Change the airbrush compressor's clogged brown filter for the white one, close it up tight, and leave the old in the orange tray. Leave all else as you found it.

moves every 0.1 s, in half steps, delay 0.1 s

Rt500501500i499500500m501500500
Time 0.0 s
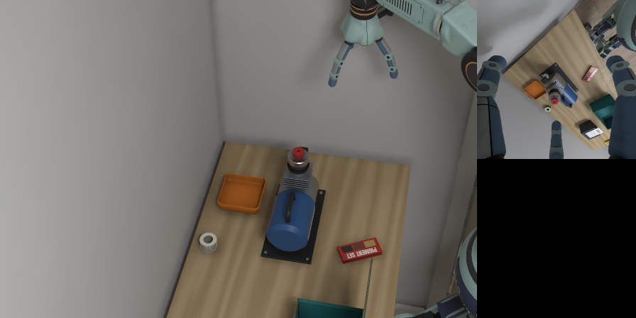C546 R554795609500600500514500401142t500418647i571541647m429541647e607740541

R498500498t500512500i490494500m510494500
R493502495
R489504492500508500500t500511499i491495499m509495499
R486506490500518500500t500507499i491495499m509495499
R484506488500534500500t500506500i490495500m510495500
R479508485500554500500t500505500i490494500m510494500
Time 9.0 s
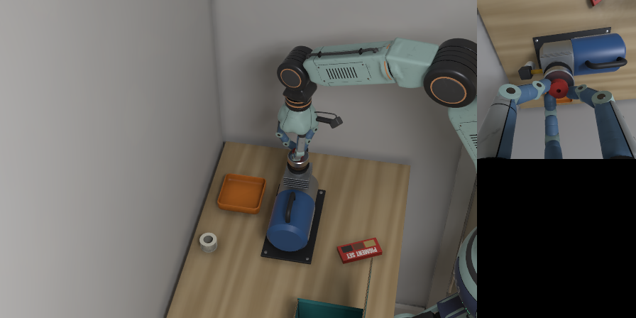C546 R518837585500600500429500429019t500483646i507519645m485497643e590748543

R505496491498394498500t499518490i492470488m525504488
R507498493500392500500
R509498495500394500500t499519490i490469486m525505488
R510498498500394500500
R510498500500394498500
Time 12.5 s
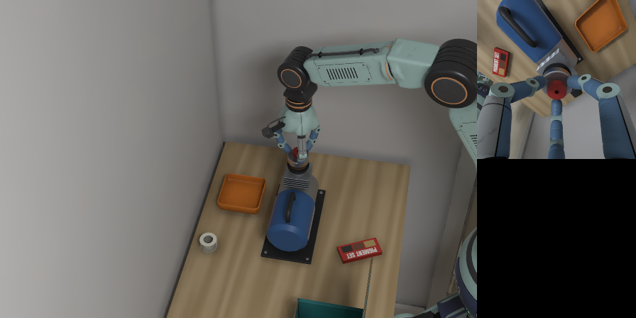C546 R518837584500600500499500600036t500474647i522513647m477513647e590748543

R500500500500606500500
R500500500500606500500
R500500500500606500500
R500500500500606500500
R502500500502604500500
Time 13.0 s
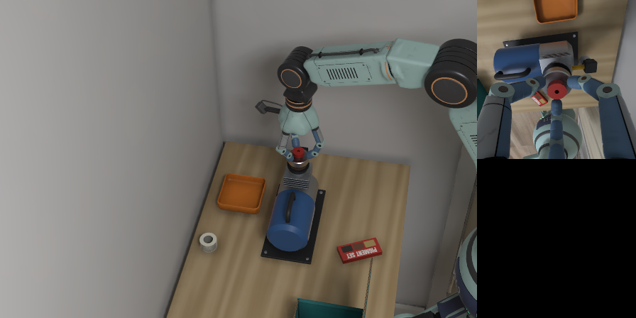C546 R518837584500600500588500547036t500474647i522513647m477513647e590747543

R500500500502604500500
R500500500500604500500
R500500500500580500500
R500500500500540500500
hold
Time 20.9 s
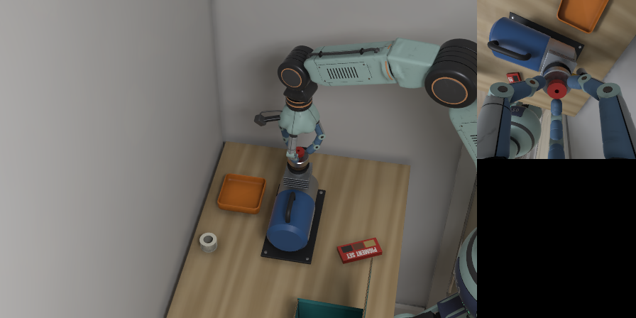C546 R518837584500600500546500589036t500474646i522513647m478513646e590747543

R500500500502606500500
R500500500500606500500
R500500500500606500500
R500500500500606500500
R500500500502598500500
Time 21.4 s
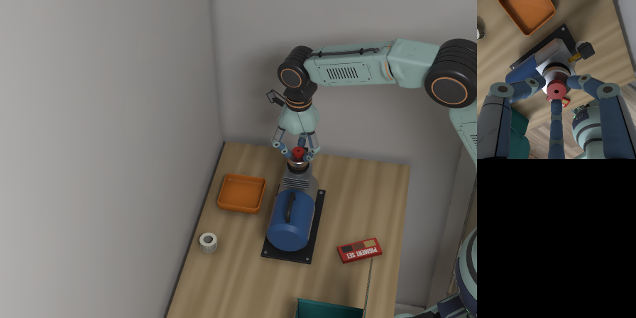C546 R518836584500600500599500511036t500474646i522513647m478513646e590747543

R500500500502562500500
R500500498500524500500
hold
hold
Rt500505500i496498500m504498500
hold
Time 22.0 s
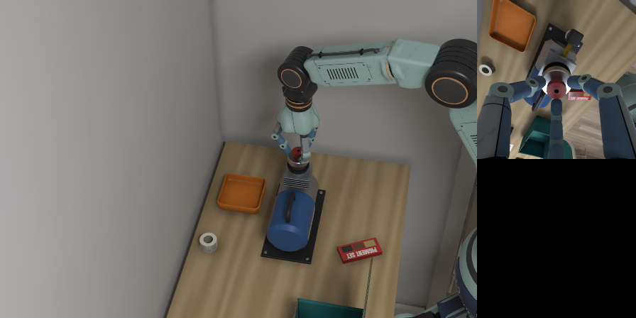C546 R518837584500600500596500473036t500474646i522513647m478513646e590747543

Ri496498500m504498500
Rt500505500i496497500m504498500
Rt500505500i496497500m504498500
Rt500499500i498499500m504498500
Rt500501500m500499500
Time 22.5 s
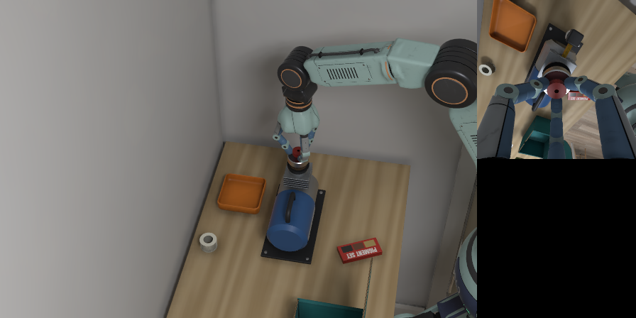C546 R518836584500600500596500473025t500480647i518511647m483510647e590747543

Rt500508497i491495496m507495496
Rt500515494i484491492m514492492
Ri485491492
R500500500500494500500
R502500500500466500500t500512494
R502500500500436500500i486490492
R500500500500414500500
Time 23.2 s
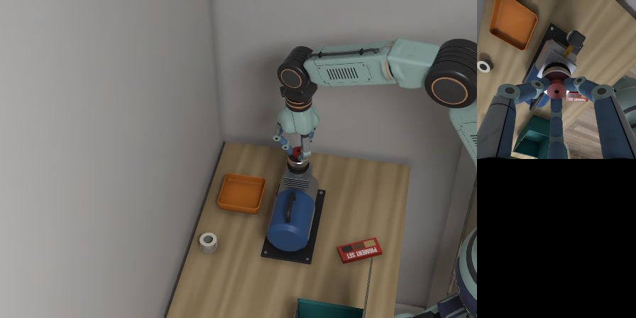C546 R518837584500600500599500484022t500481647i516510647m484509646e590747543

R500498500500400500500t500514494i485489491m516492492
R500498500498396500500t500513495i486490492m515492493
R500498500498396500500t500514493i484489490m516491491
R500498500500396500500t500516492i482487488m518490489
R500498500500396500500i481487488m519489489
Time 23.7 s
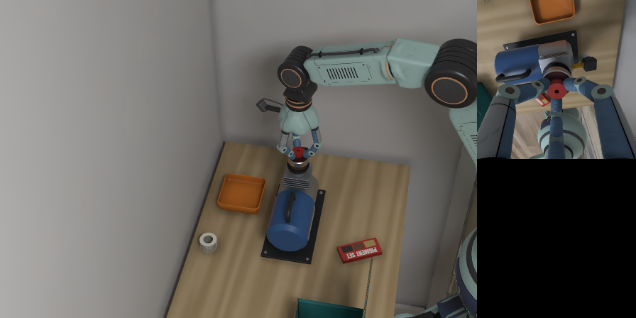C546 R518836584500600500574500567022t500481647i516510646m484509646e590747543

R500498500498396500500
R500498500498394500500
R500498500500396500500
R500498498500394500500
R500498498498394500500
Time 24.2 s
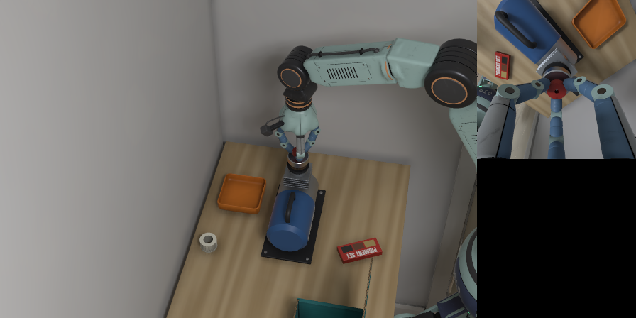C546 R518836584500600500477500597021t500482646i516510646m484509646e590747543

R500498500498396500500
R500498498500394500500
R500498498500394500500
R500496498498396500500i482486488m520490488
R500496498498398500500
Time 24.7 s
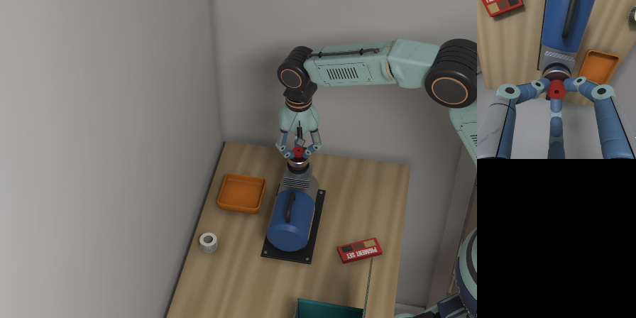C546 R518836584500600500406500535022t500482646i516510646m484509646e590747543

R500498498500396500500
R502496498500394500500
R502496498498396500500
R502496498498396500500
R502496498500396500500
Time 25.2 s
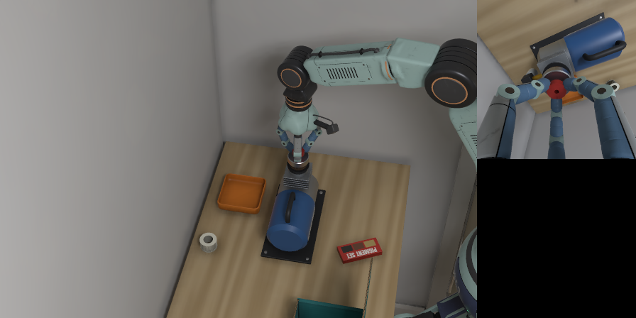C546 R518836584500600500413500450021t500481646i516510646m484509646e590747543

R502496498500394500500
R502496498500396500500
R502496498500394500500
R502496498500396500500
R502496500498396500500
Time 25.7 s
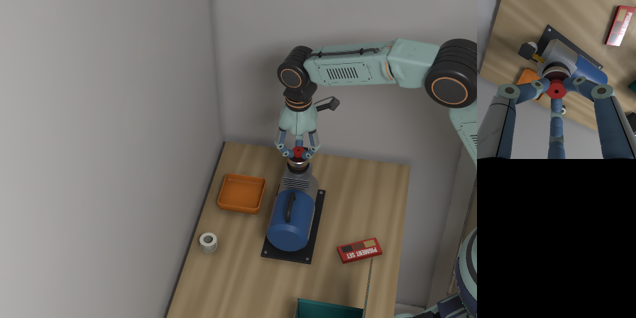C546 R518836584500600500502500400021t500481646i517509646m484509646e590747543

R502496500498394500500
R502496500500404500500
R502494500500440500500
R502496500500478500500
R502496500500496500500
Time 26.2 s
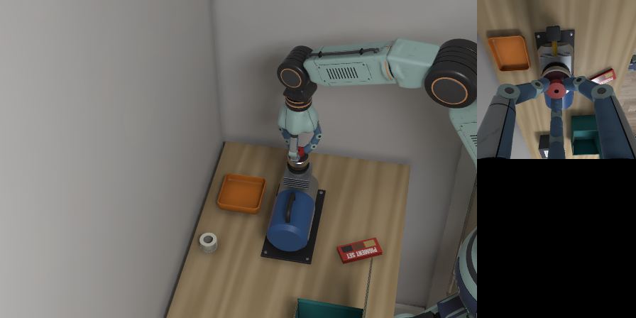C546 R518836584500600500570500428021t500481646i517509646m485509646e590747543

hold
Rt500513494i486490492m515492492
R502496500500504500500t500504498i495497498m505497498
R502496500500512500500t500499500i501501500m499501500
R502496500500532500500t500497500i503502500m497502500
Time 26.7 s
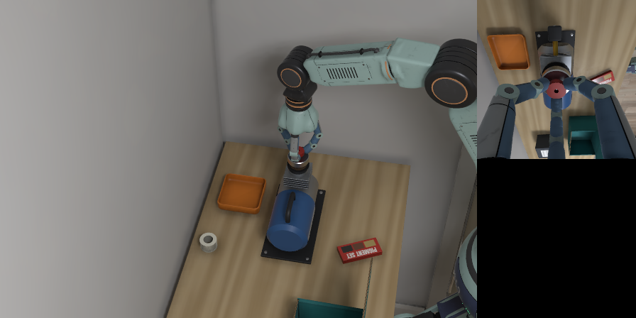C546 R518836584500600500568500427024t500479647i518509647m484510646e590747543

R500498500500552500500t500496500i504503500m496502500
R500500500500576500500t500495500i505503500m495503500
R500502500500596500500i503502500m496502500
R500500500502604500500
R500500500502604498500
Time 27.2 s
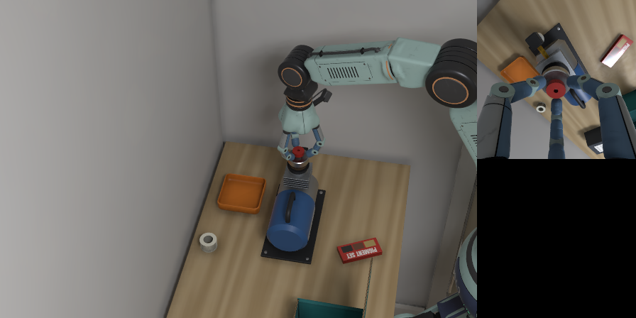C546 R518836584500600500511500401035t500474647i522512647m479513646e590747543

R500500500500606500500
R500502500500606500500
R500500500500606500500
R500500500500604500500
R500500500500604500500
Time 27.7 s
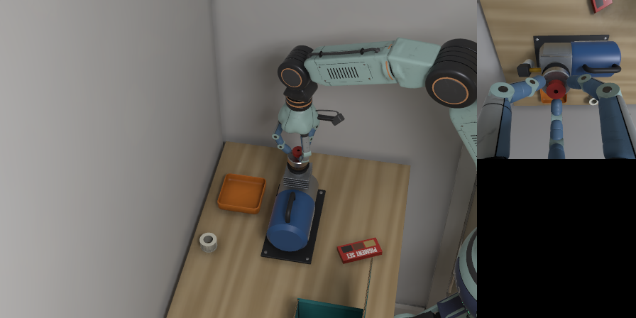C546 R518836584500600500418500443036t500474647i522513647m478513646e590747543

R500502500500606500500
R500500500500604500500
R500500500500604500500
R500500500500606500500
R500500500500606500500
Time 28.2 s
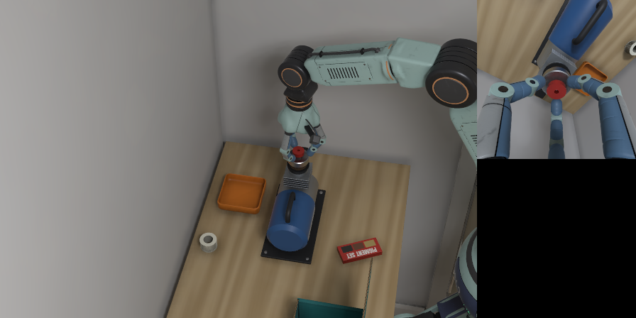C546 R518836584500600500407500537036t500474647i522513647m478513646e590747543

R500500500500606500500
R500500500500606500500
R500502500500604498500
R500502500500604498500
R500500500502604500500
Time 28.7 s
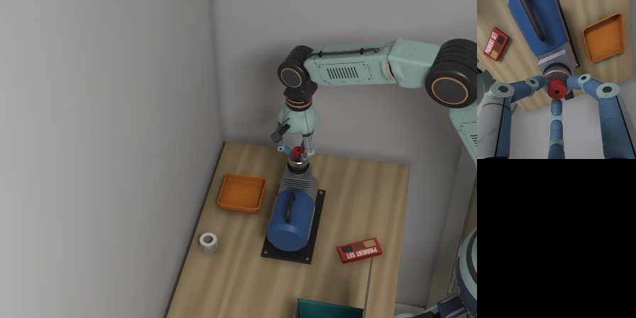C546 R518836584500600500480500598036t500474647i522513647m478513646e590747543

R500500500502604500500
R500500500500604500500
R500500500500606500500
R500500500502604500500
R500500500502604500500
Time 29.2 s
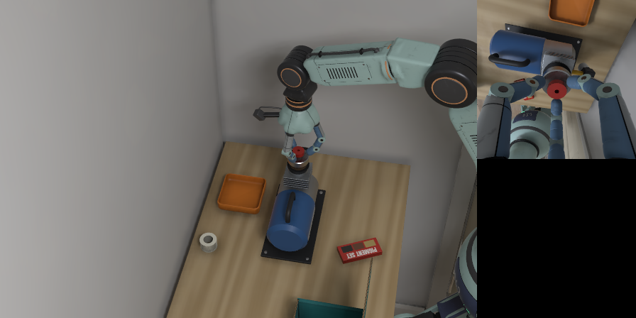C546 R518836584500600500570500572036t500474647i522513647m478513646e590747543

R500502500500606500500
R500502500500606500500
R500500500500604500500
R500500500502598500500
R500500500502562500500
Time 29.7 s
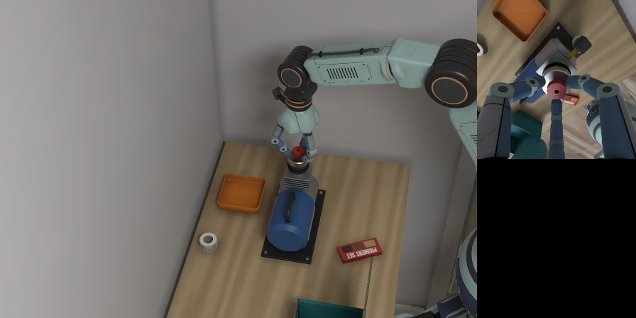C546 R518836584500600500599500484036t500474647i522513647m478513646e590747543

R500500500500522500500
hold
R500500500500500500500
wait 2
Rt500506500i496498500m504498500
hold
